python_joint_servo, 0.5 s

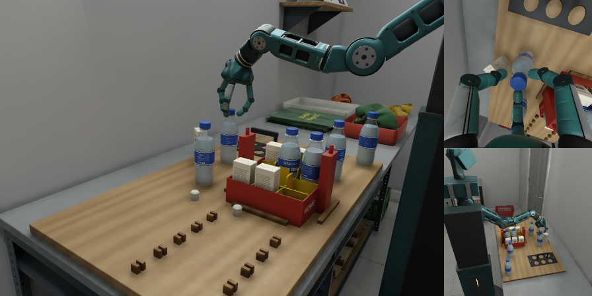R joints 82 42 62 -18 -59 -149, 141 -618 198, 4 -17 -98, 30 94 -15, 44, tips 0 -31 152, 26 15 152, -26 15 153. Torso joints 800. Base. Camera 1046 -82 434, -80 -50 -32, -54 84 3
arm.servo_j([1.429, 0.736, 1.084, -0.319, -1.023, -2.608])
arm.gripper.move(0.044)
arm.move_thumb(0.000, -0.031, 0.152)
arm.move_index(0.026, 0.015, 0.152)
arm.move_middle(-0.026, 0.015, 0.153)
torso.move(0.800)
base.move(0.000, 0.000, 0.000)

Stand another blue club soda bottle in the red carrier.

arm.servo_j([1.429, 0.733, 1.083, -0.321, -1.018, -2.606])
arm.gripper.move(0.035)
arm.move_thumb(0.000, -0.026, 0.152)
arm.move_index(0.022, 0.013, 0.152)
arm.move_middle(-0.021, 0.012, 0.153)
